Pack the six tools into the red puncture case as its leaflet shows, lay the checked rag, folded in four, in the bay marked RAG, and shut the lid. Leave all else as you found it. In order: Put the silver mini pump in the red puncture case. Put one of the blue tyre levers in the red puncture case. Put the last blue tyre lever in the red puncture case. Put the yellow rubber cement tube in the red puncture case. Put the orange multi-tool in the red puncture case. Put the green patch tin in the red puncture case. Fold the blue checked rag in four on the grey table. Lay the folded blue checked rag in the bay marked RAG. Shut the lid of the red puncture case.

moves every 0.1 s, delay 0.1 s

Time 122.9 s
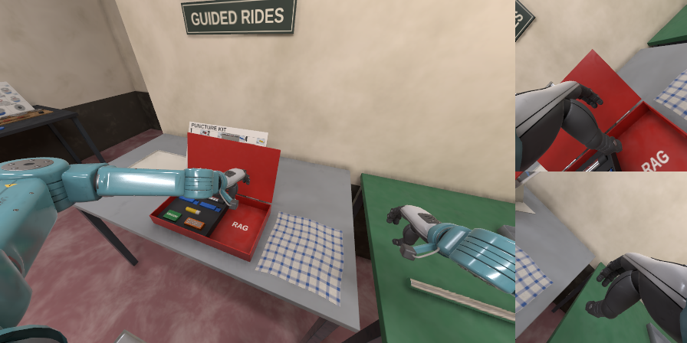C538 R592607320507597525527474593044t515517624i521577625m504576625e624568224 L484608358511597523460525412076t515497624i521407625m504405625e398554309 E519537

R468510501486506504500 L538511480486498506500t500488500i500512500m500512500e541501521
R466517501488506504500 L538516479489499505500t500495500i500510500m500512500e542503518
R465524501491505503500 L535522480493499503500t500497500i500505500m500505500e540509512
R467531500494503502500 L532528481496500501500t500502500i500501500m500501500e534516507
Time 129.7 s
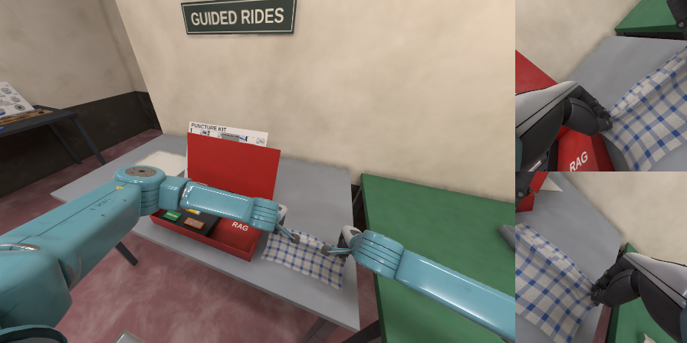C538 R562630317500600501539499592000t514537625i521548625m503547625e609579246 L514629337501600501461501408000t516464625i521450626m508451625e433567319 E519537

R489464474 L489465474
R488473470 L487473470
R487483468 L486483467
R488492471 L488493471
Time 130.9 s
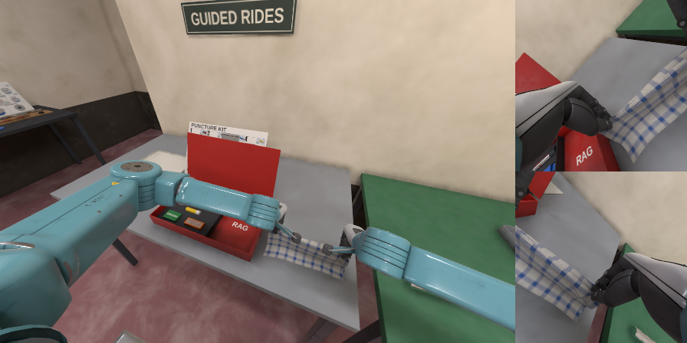C538 R562628317501600499539500592000t514537625i521548625m503547625e610574248 L514627337500600500462500408000t516464625i521450626m508451625e432564320 E519537

R516531536 L515531537e519512497
R514530530 L512529531
R511526524 L509526525
R508520517 L506520517
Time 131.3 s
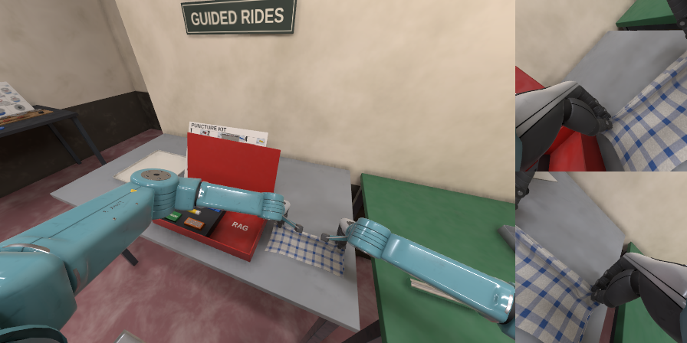C538 R568640330501600499539500592000t514537625i521548625m503547625e605577252 L520640351500600500462500408000t516464625i521450626m508451625e440569319 E519537

R505515510 L504514511
R503508505 L502507506
L500503502
R501501500 L499501501
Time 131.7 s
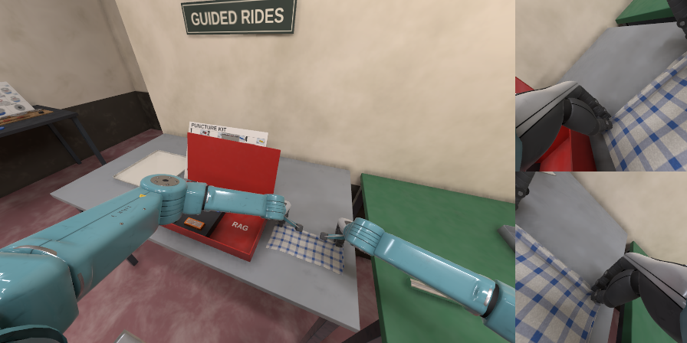C538 R570645334501600500539500592000t514537625i521548625m503547625e602579254 L521645354500600501462501408000t516464625i521450626m508451625e444572317 E519537

hold
Ri498481490m502489494 Li497522489
Rt504522490i499491495m501498497 Lt502478490i499511495m496502497
Rt502499498i500511500m500516501 Lt500501498i500491500m496485501
Rt501482500i500522501m500528502 Lt499517500i500476500m498479501
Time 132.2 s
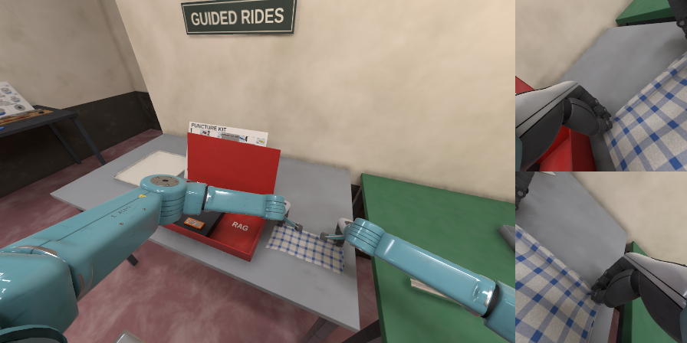C538 R570645334501600500539500592000t514538624i521550625m503549625e602579253 L521645355500600501462501408000t516463625i522449626m506449625e444572317 E519537

Rt501478501i501524501m501523501 Lt499522500i500476500m499476500
Rt500482501i500518500m501514499 Li499480499m499485499
R499500501t500493500i500508499m501504498 Lt500508500i499492500
Rt500499500i500502500m500501499 Lm500498500
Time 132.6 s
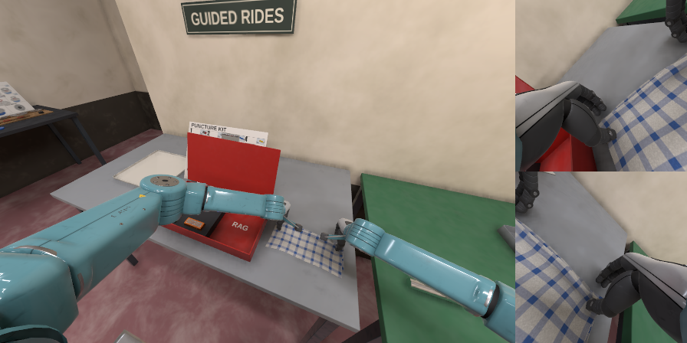C538 R570645334501600500539500592040t515519624i521574625m504574626e602579253 L521645355500600501462501408043t515483624i521424625m504424625e444572317 E519537

hold
Li500501500
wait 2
R500499500 L500499500
R500498500 L500498500
R500496500 L500496500
